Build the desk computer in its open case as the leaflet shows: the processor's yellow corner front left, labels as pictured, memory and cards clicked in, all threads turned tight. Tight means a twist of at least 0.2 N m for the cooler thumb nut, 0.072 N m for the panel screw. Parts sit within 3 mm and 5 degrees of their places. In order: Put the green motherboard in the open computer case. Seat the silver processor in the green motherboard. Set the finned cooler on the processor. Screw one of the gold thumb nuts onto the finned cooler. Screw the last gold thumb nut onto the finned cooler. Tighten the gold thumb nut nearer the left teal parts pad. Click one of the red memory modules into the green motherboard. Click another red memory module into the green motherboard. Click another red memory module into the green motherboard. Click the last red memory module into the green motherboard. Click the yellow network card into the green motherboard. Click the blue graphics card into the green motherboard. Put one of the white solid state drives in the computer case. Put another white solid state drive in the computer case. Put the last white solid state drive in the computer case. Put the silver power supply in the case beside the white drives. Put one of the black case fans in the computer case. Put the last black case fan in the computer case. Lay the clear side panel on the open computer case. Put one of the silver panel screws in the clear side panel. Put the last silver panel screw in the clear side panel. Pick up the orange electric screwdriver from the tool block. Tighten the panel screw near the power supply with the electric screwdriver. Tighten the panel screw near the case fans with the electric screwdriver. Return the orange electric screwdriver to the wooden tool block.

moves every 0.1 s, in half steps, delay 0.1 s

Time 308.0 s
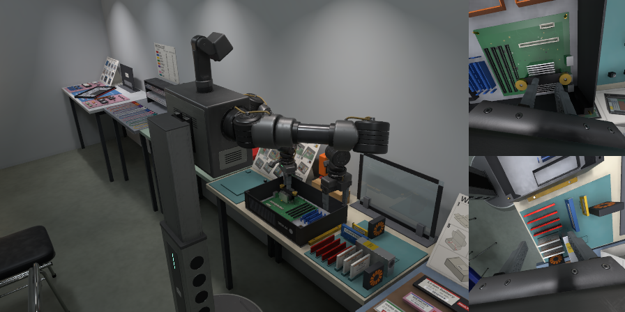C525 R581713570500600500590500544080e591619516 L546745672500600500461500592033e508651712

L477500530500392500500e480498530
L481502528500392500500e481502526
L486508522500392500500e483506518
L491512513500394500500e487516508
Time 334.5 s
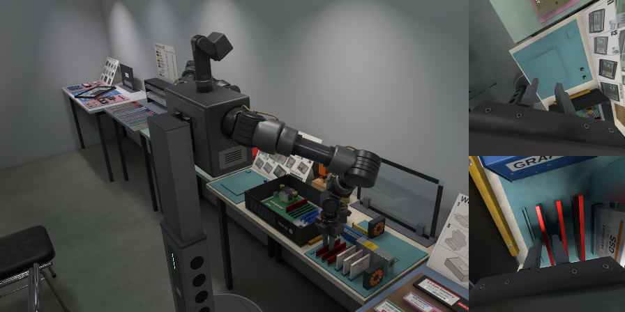C525 R576762570500600500556500417019e590651525 L482713726500600500600500492033e437616756

hold
hold
R500500500
hold
hold
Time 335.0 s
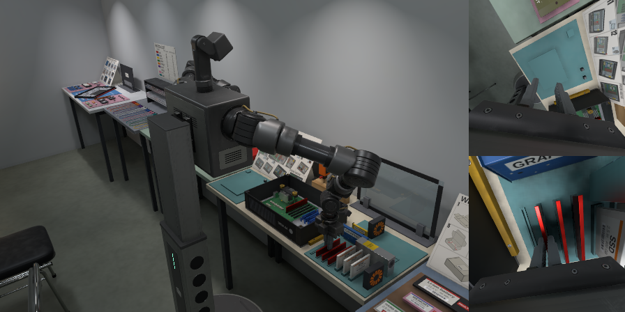C525 R576762570500600500557500418005e590651525 L482713726500600500600500492033e437616756

R500464500
R500426500
R500406500e511440481
R497406501e510440485
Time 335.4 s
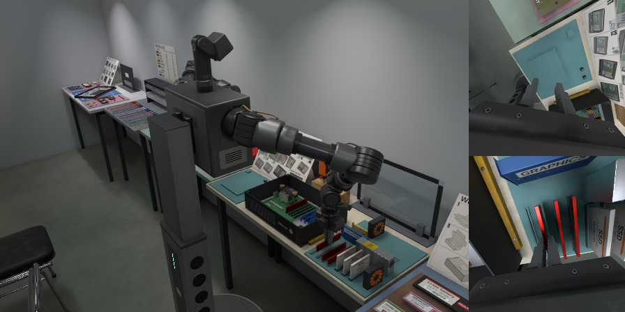C525 R576750570500600501557500418005e591644522 L482713726500600500600500492033e437616756

R500406500e508440484
R500414500e505448489
R501446498e503464495
R500478500e503484499
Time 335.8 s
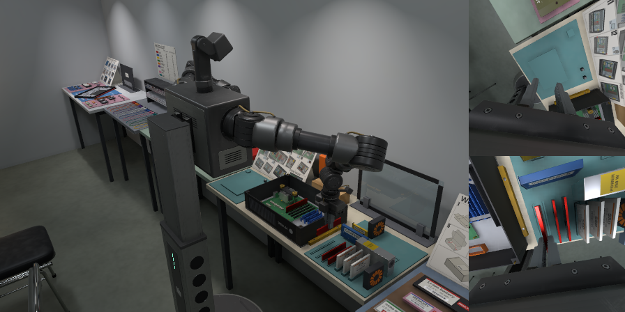C525 R576735570500600501557500418005e592635520 L482713726500600500600500492033e437616756

R500496500
hold
hold
R496500521
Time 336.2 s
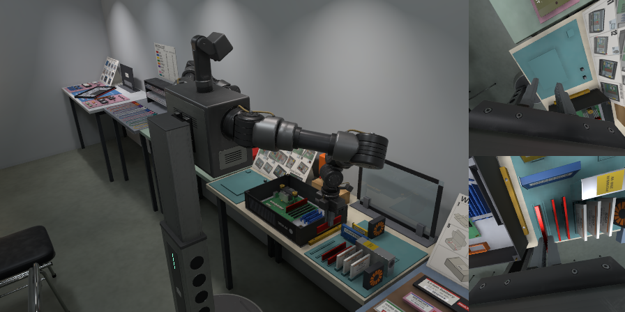C525 R576734570500600500557500418005e592633520 L482713726500600500600500492033e437616756

R489500545
R482500582
R477500610
R473504626
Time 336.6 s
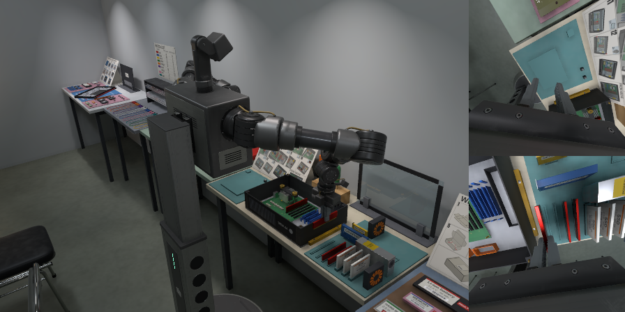C525 R573734581500600500557500418005e595634530 L482713726500600500600500492033e437616756

R470510631e508518647
R469522629e497522642
R471532627e484528636
R471536627e473532631
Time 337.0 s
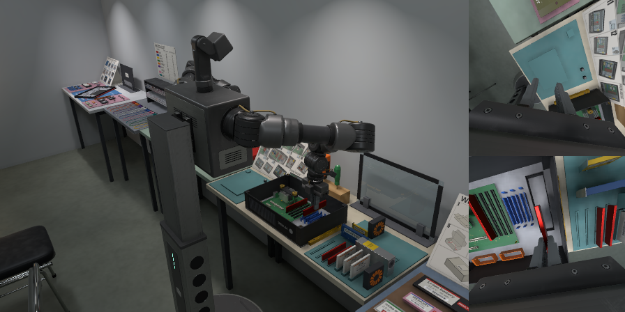C525 R568737608500600499557500418005e597638559 L482713726500600500600500492033e437616756

R471536627501502498500
R470536624
R472536621
R477544603
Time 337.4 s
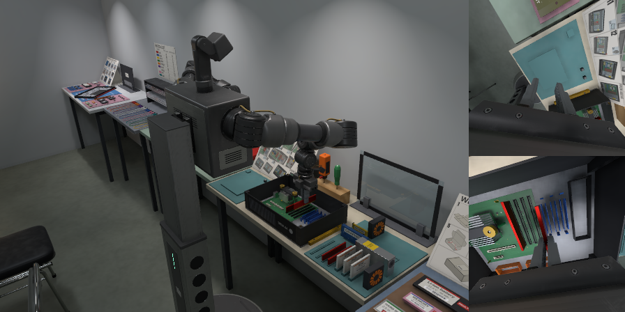C525 R561745633500600499556499417005e589645585 L482713726500600500600500492033e437616756

R484552574
R492550538
R499538512
R504520498
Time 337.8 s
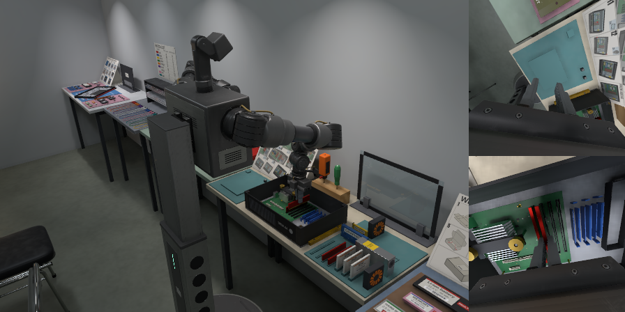C525 R558754647500600499556500417005e580653599 L482713726500600500600500492033e437616756

R502508497
hold
hold
R499500497
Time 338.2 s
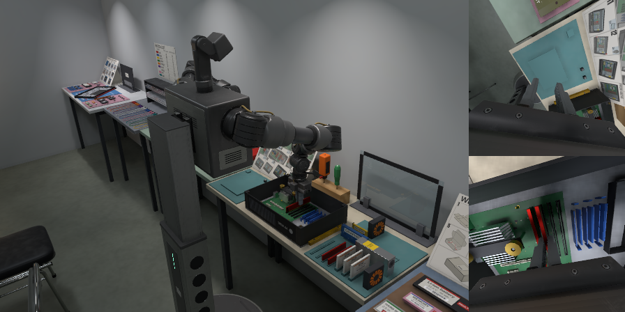C525 R558756647500600500556500417005e579654599 L482713726500600500600500492033e437616756

R499502497
R499508497
R501512498
R500512500
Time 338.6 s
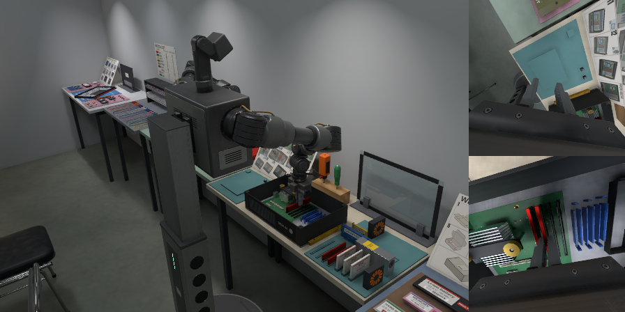C525 R558757646500600500556500417005e579655599 L482713726500600500600500492033e437616756

R500512500
R500512500
R500510500
hold
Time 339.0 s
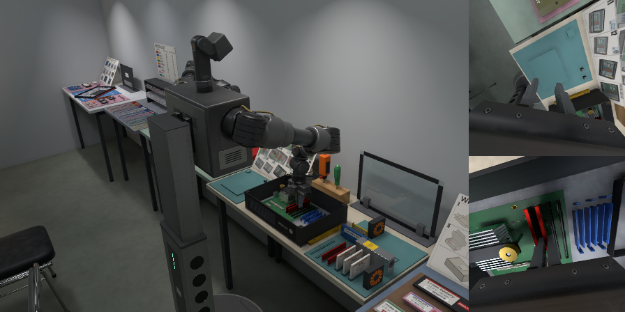C525 R558760646500600500556500417005e578657599 L482713726500600500600500492033e437616756

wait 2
R500510500
R500516500
R500520500
R501522498
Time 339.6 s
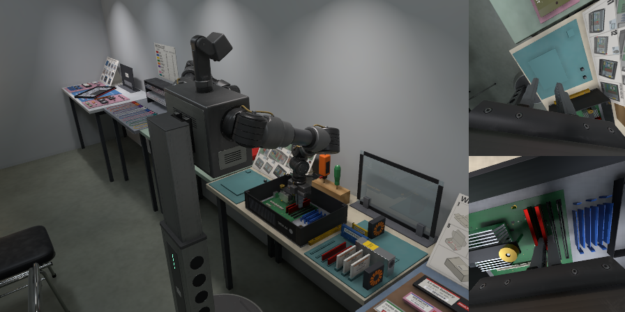C525 R558760646501600500556499417005e577657599 L481713726500600500600500492033e437616756

R502522501
hold
hold
hold
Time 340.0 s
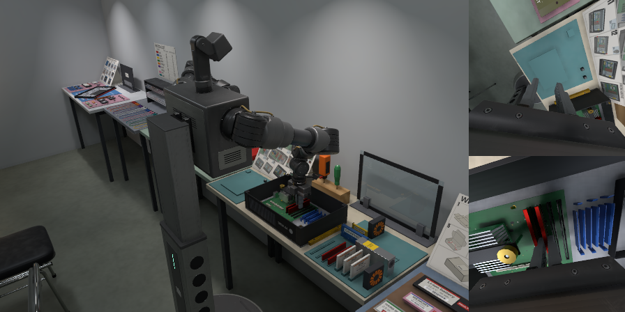C525 R558761646501600500556500417006e577658599 L481713726500600500600500492033e437616756

R500508500
R500502500
R500498500
R500494500
hold
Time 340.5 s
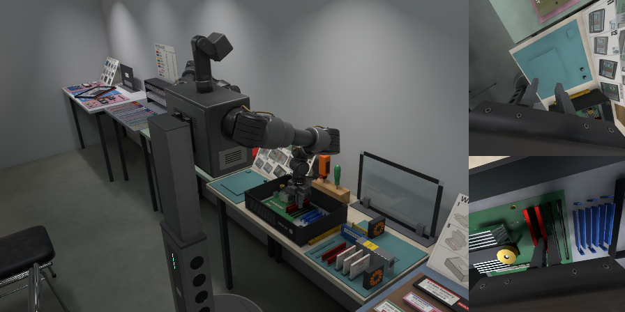C525 R558761646501600500556500417005e578658599 L482713726500600500600500492033e437616756

hold
hold
hold
R500498500
R500502500
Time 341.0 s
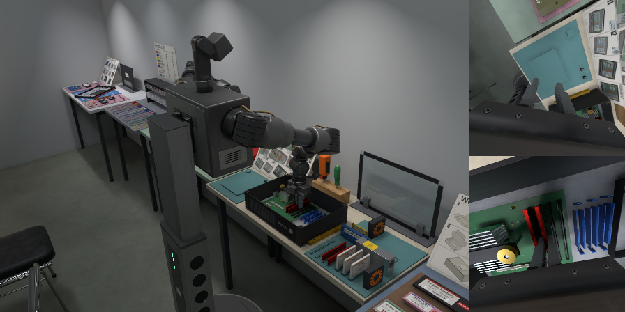C525 R558760646501600500556499417005e577657599 L482713726500600500600500492033e437616756

hold
hold
hold
R500500500499500502510
R500500500499500502505
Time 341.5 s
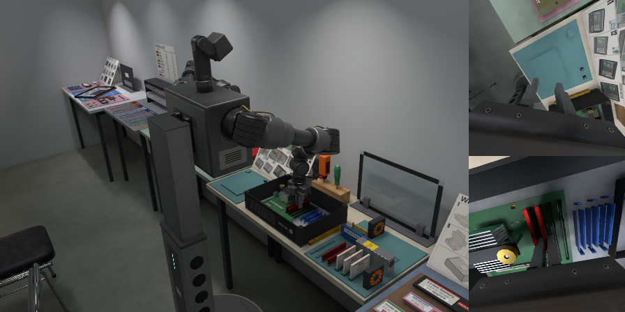C525 R558761646500600500556500417005e577658599 L482713726500600500600500492033e437616756

hold
hold
R500500500
hold
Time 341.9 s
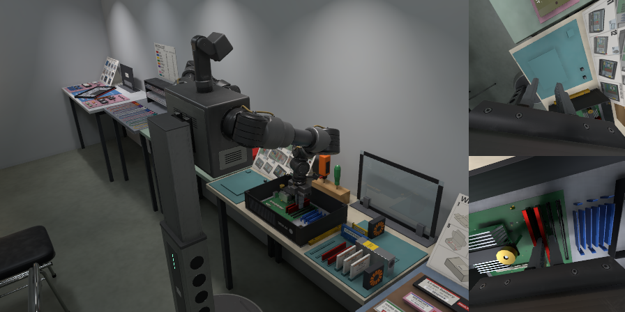C525 R558761646500600500556500417010e577658599 L482713726500600500600500492033e437616756

hold
R501484498
R501466496
R504444486e526458486
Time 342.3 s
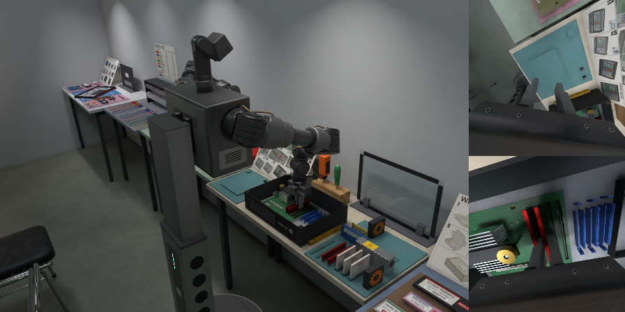C525 R559758646500600500556500417010e579656599 L482713726500600500600500492033e437616756

R508434467500500500511e536450471
R521436430
R529456392
R534466374
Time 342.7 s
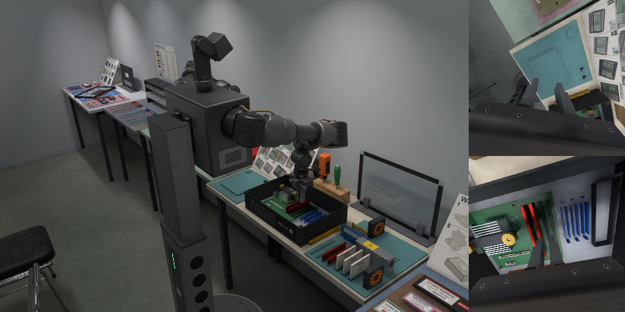C525 R561746637500600500556500417022e588647587 L482713726500600500600500492033e437616756

R534468369
R534468369
R534472369e527468366
R534482369e516470364
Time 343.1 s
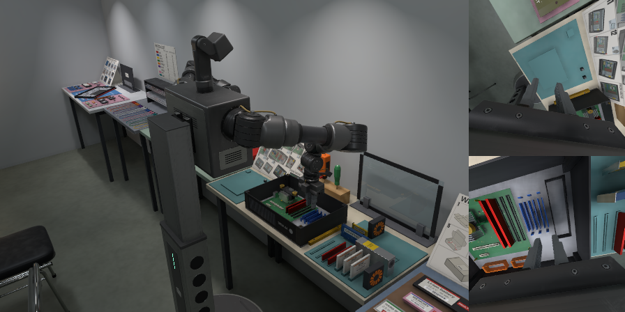C525 R568741613500600500556500417022e595643567 L482713726500600500600500492033e437616756

R536496367e504478361
R532520372500498500500
R533540378
R529558385
